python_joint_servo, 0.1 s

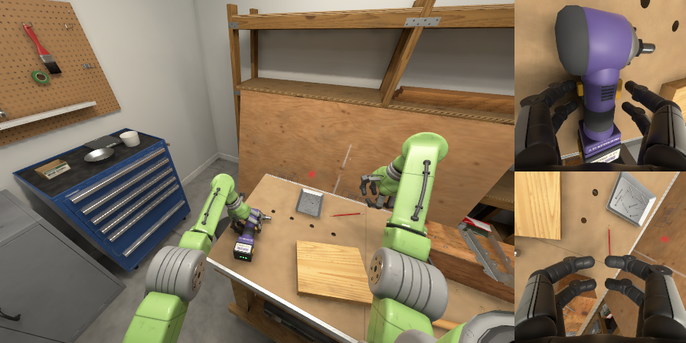R joints 31 8 92 26 69 -149 34, 534 -432 235, 26 0 -97, 97 -1 26, 12, tips 18 -14 131, 18 14 131, -18 14 131, -18 -13 130. L joints -11 15 73 3 60 -113 125, 567 3 35, -10 -37 -92, -23 -89 39, 70, tips 18 43 146, 18 -43 146, -18 -44 146, -18 43 146. Torso joints 743. Base. Camera 121 -6 702, 78 -4 -62, -5 -100 0
right.servo_j([0.544, 0.139, 1.609, 0.459, 1.205, -2.597, 0.597])
right.gripper.move(0.012)
right.move_thumb(0.018, -0.014, 0.131)
right.move_index(0.018, 0.014, 0.131)
right.move_middle(-0.018, 0.014, 0.131)
right.move_ring(-0.018, -0.013, 0.130)
left.servo_j([-0.193, 0.257, 1.281, 0.058, 1.048, -1.978, 2.178])
left.gripper.move(0.070)
left.move_thumb(0.018, 0.043, 0.146)
left.move_index(0.018, -0.043, 0.146)
left.move_middle(-0.018, -0.044, 0.146)
left.move_ring(-0.018, 0.043, 0.146)
torso.move(0.743)
base.move(0.000, 0.000, 0.000)

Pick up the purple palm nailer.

right.servo_j([0.544, 0.139, 1.610, 0.458, 1.206, -2.598, 0.598])
right.move_thumb(0.018, -0.014, 0.130)
right.move_index(0.018, 0.014, 0.130)
right.move_middle(-0.018, 0.014, 0.130)
right.move_ring(-0.018, -0.014, 0.130)
left.servo_j([-0.194, 0.270, 1.259, 0.062, 1.040, -1.964, 2.169])
left.gripper.move(0.051)
left.move_thumb(0.018, 0.036, 0.146)
left.move_index(0.018, -0.031, 0.146)
left.move_middle(-0.018, -0.031, 0.146)
left.move_ring(-0.018, 0.031, 0.146)
